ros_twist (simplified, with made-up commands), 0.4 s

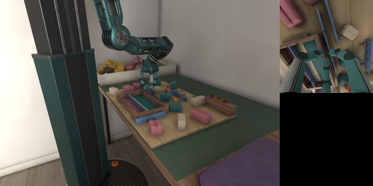R 146 278 73, -4 -1 -100, 99 15 -4, 19, tips 0 -18 153, 15 9 152, -16 9 153. Base. Camera 488 -470 374, -44 82 -37, 89 46 -2

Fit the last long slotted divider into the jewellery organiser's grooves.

twist: {linear: {x: 0.017, y: 0.016, z: -0.008}, angular: {x: -0.67, y: 0.30, z: -0.50}}
gripper: {position: 0.020}
thumb: {thumb_x: 0.000, thumb_y: 0.000, thumb_z: 0.000}
index: {index_x: 0.000, index_y: 0.000, index_z: 0.000}
middle: {middle_x: 0.000, middle_y: 0.000, middle_z: 0.000}
cmd_vel: {linear: {x: 0.000, y: 0.000}, angular: {z: 0.000}}
